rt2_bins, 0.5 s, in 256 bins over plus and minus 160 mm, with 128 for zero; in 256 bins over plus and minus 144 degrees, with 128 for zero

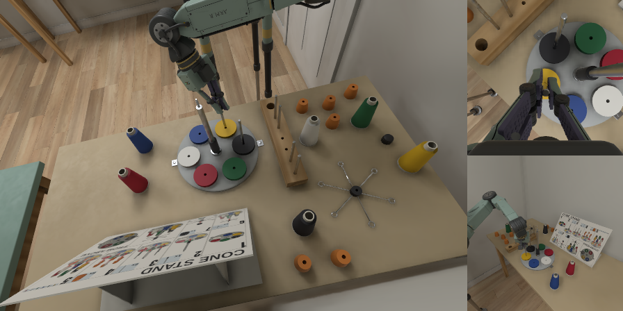R 571 -130 132, 30 30 -91, 70 -71 0, 7. Base. Camera 1045 -108 646, -50 -2 -87, 18 97 -13

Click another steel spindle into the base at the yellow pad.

0 129 128 121 128 128 128 255 128 128 128
